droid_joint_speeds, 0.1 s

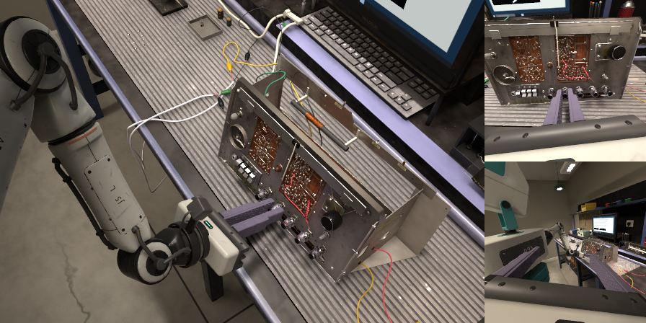R joints 49 30 -15 102 -46 89 -26, 351 -67 400, -41 91 -7, 89 38 -27, 128. L joints 46 105 -108 127 -24 -70 -34, 299 623 50, 60 68 -42, 77 -63 9, 14. Torso joints 405. Camera 328 219 748, -12 58 -81, 98 21 0

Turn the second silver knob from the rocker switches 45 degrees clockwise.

[0.00, 0.00, 0.00, 0.00, 0.00, 0.00, 0.00, 0.00, -0.16, -0.18, 0.21, 0.02, 0.26, -0.36, -1.30, 1.00, 0.000]
